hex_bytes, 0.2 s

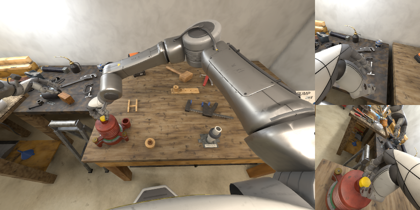R -275 482 333, 1 100 0, -97 1 26, 21, tips 16 32 134, 25 70 135, 7 69 135, -11 44 70. L -591 448 507, 54 76 35, 54 0 -84, 31, tips 15 -27 134, 25 -74 135, 7 -74 135, -11 -44 71. Base. Camera 689, 0 76 65, 100 0 0

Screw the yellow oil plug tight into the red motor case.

800800800800800800F2D8018137FC7FA7ED7FA8007F47F78008017EA800800800800800800B32800800800800800800800800800800800800800800800
